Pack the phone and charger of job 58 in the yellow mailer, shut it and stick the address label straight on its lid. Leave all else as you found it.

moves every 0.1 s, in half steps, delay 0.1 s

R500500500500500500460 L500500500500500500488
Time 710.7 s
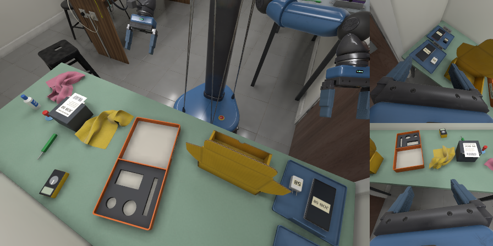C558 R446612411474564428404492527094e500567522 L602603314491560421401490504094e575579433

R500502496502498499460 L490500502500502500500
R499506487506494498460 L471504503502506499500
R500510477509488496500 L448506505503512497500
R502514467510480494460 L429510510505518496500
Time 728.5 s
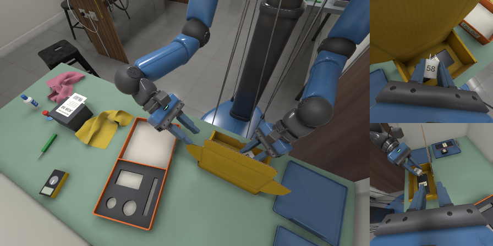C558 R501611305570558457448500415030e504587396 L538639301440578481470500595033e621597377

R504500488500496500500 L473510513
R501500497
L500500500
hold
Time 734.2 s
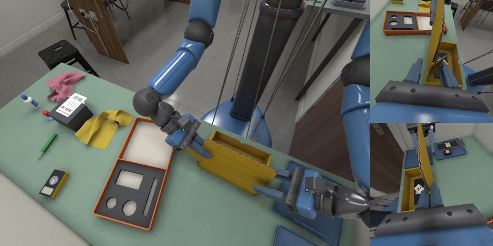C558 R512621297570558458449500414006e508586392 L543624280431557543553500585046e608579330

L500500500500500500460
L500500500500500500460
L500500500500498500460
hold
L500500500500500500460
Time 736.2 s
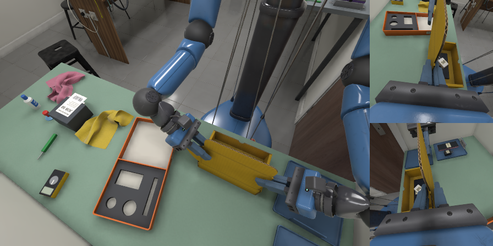C558 R511620297571557459450500414018e507586392 L543624280431557543553500585007e608579330

R451460529
R441454529
R441468503500498500500
R448490475500496500500
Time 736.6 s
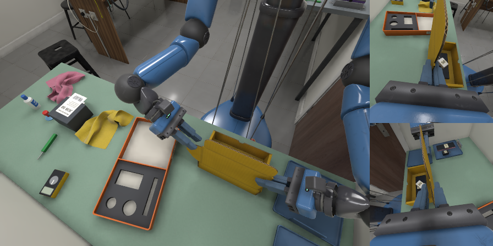C558 R499611301571557459450499414018e502584392 L543624280431558543553500585007e608579330

R459526473
R472554487500498500500
R483558500
R490544508
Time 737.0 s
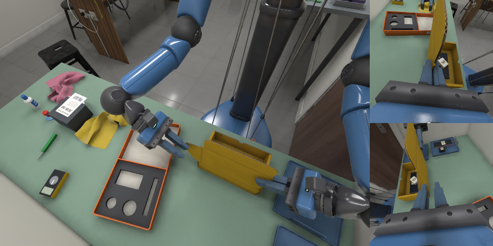C558 R492620298572557460452500412018e496579386 L543624280430557543553500585007e608579330

R502526523500504500500
R514510535501510502500
R524500540501518504500
R533500536503524503500
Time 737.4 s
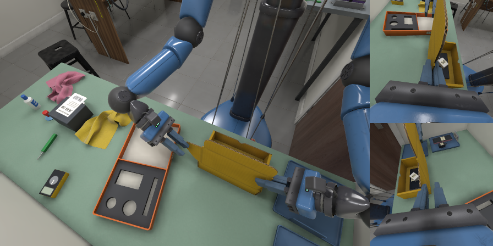C558 R494624304568558455445499416018e502586395 L543624280431557544553500585007e608579330

R543500528503534501500
R550500519503542503500
R551500510506544504500 L499498503495498504500
R548502507506544504500 L501500508488498509500
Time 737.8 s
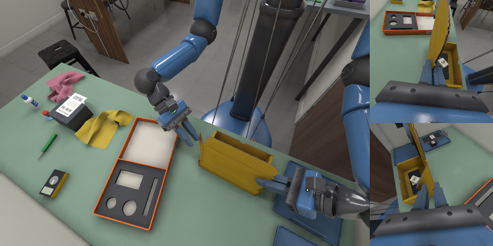C558 R502624309553561441426500433018e513593408 L544624280431558544554500584007e608579330

R538508511503534503500 L507502519477498513500
R532512518503522501500 L512504525469498519500
R526520524502512499500 L514508531460498524500
R520526531 L516512535454498526500
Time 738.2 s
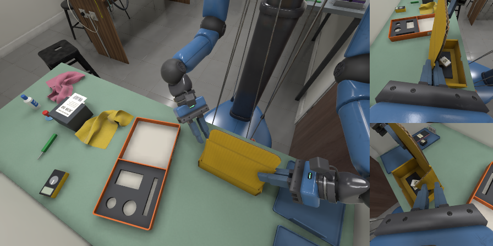C558 R510627313537564433413500451018e524596423 L546625285423556530552527581007e613588344

R519532531 L517518534451498528500
R517534528 L517522532451500528500
R515538522 L513526529452500527500
R512536519 L512528525456500525500
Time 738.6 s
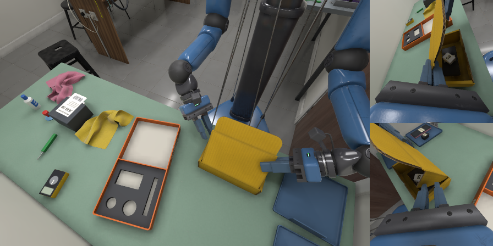C558 R514633319537564433412500452018e527597428 L550628291414549513544560567007e618594359

R508526516 L510528522462500523500
R503514514 L508526516469498519500
R493496520 L505520513477498513500
R483476528500498504500 L503516507484500508500
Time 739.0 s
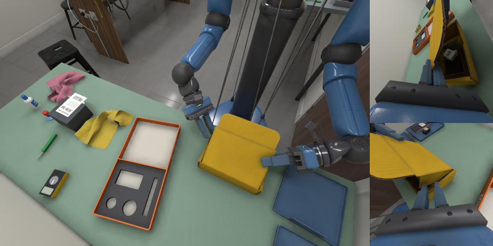C558 R514638323537564433413500451018e529597433 L552633295407536500532583547007e622596372

R488454537494490517500 L501510504
R501440542488480530500
R513432544486476535500
R518432542487476537500
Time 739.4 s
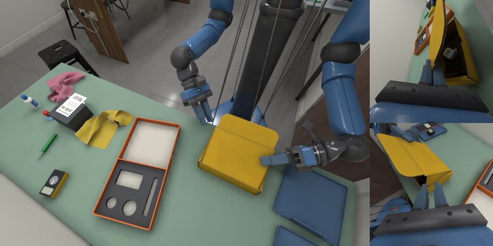C558 R514625332533566432421480442018e534596440 L552634296406535499531585544007e622596373

R517446532489480532500
R510462522493486522500
R506482510497492510500
R501494504499496503500
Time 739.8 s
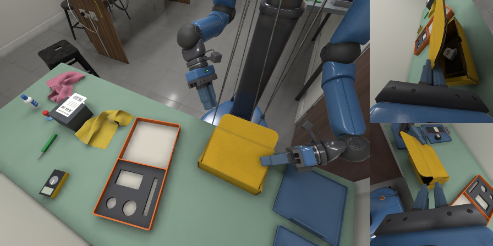C558 R516617337529567432433463436018e536595446 L552634296406535499531585544007e622596373

R500500500
hold
hold
hold
R521496488
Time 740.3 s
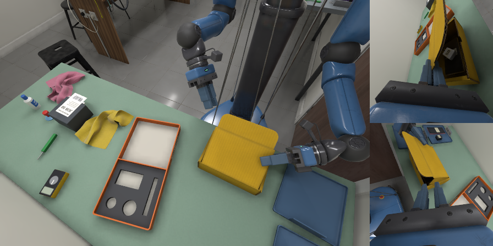C558 R516617338529567432434463435018e537595446 L552634296406535499531585544007e622596373

R544494475
R563492463
R575492456
R583496453
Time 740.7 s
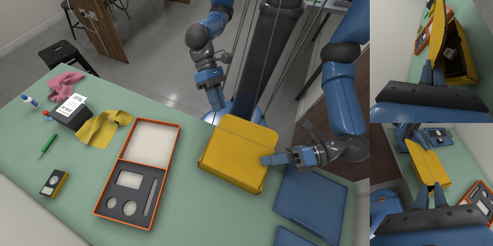C558 R527615331529567432434463435018e532595445 L552634296406535499531585544007e622596373

R585498452
R585498452
R583500455
R580508458
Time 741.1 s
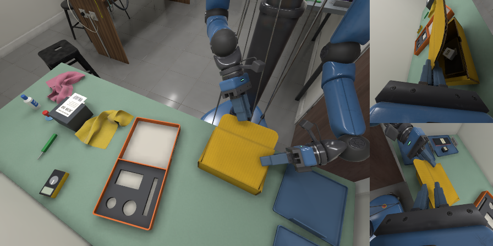C558 R546615321529567432434463435018e527597437 L552634296406535499531585544007e622596373

R576516464
R561522481
R541528495
R524540506
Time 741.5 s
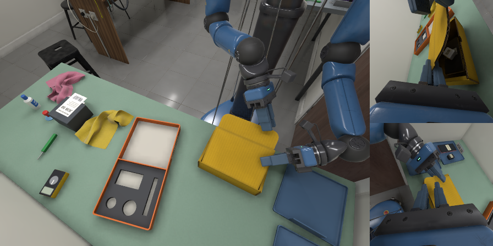C558 R560619315529567432434463435018e527597432 L552634296406535499531584544007e622596373

R511544513
R501550508
R495554498
R491550487
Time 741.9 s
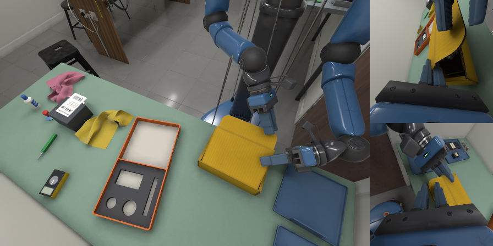C558 R563628316529566431434462435018e527597434 L552635296406534499530585543007e622596373

R486540480
R484530474 L500498500499500503500
R483526472 L501500504497500503500
R485518478 L502502506495500504500
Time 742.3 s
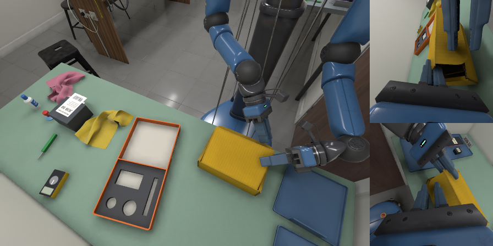C558 R560636312529567432434463435018e528597430 L552635295406533498529585543007e622596373

R489514483 L502504506493502505500
R493518492 L503508507488502507500
R498524501 L504512509482500509500
R502528506 L506514510481500512500
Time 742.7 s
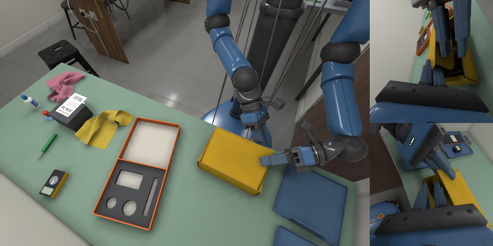C558 R559639310529567432434463435018e528597429 L552636296404529495526590536007e623597375

R503526507 L506514510481502512500
R503516507 L504512509484502508500
R502502510 L503510507488502507500
R499476515 L502508506
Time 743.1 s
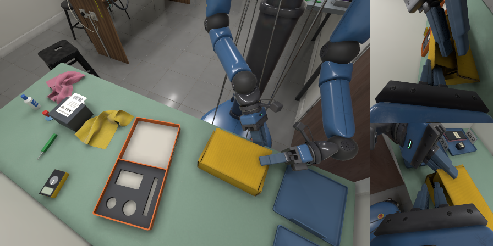C558 R560643312529567432434463435018e528597430 L553639297403521492519595523007e623597375

R496452519
R486436514
R473430502
R453454477
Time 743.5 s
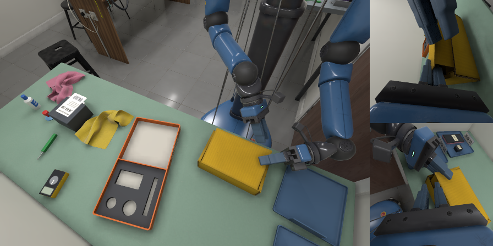C558 R558632315529567432434463435018e527597433 L553640298402521492518596522007e623597375

R438490455
R436510450
R443516458
R463524471
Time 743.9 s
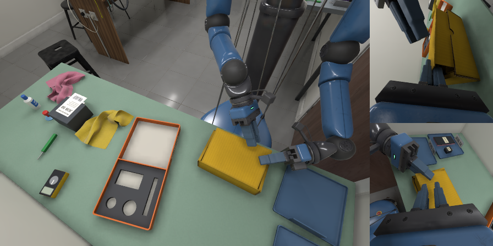C558 R546630306529567432434463435018e528597425 L553640298402521492518596522007e623597375

R483530485
R496520495
hold
hold
